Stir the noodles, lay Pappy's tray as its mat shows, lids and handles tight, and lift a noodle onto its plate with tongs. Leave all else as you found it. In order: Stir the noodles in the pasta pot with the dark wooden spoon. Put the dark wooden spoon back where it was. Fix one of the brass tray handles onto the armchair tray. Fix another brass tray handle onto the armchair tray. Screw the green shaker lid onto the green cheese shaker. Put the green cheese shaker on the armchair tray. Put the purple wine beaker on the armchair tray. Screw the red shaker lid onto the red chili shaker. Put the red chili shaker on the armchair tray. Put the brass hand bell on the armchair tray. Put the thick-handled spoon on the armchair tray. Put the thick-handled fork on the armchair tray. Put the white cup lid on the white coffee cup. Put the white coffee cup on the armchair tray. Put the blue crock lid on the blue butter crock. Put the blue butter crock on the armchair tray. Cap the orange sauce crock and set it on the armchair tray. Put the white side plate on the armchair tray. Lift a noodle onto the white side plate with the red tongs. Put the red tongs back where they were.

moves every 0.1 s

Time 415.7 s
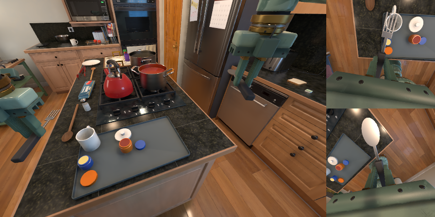C539 R556537326500600500598500482019e612497283 L413561301500600500599500517019e375505239 E490539

B499546464
B499541468
B499535471
B499530476
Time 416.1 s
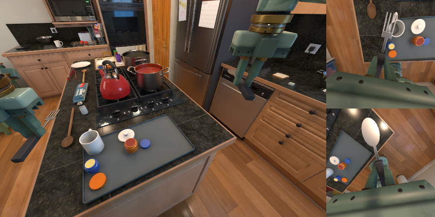C539 R556537326500600500598500482019e611497282 L413562301500600500599500517019e374505239 E490539

B499525481
B499519486
B499512490
hold
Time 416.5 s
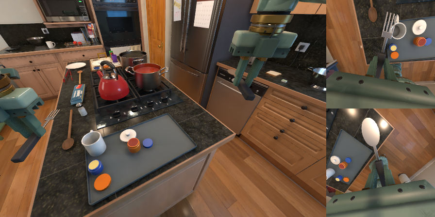C539 R556537326500600500598500482019e611497281 L413562301500600500599500517019e374505240 E490539

B498503497
B496505495
B493510490
B490514486
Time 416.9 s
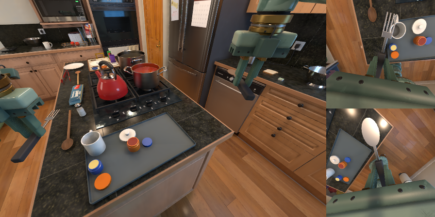C539 R556537326500600500598500482019e610497282 L413561301500600500599500517019e373505240 E490539

B487519482
B484523478
B481527474
B479530471
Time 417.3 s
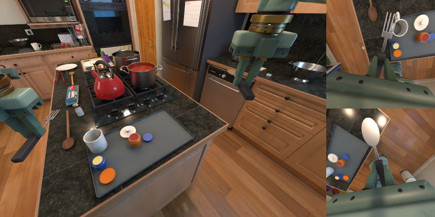C539 R556537326500600500598500482019e610497283 L413561301500600500599500517019e374505240 E490539

B478533468
B476536465
B474539463
B473540461
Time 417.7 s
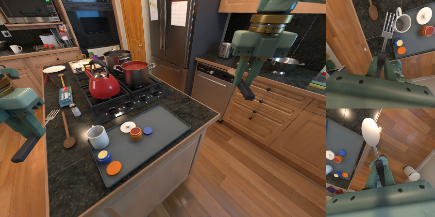C539 R556537326500600500598500482019e610497281 L413561301500600500599500517019e373505240 E490539

B472542459
B471543458
B471544458
B471543458
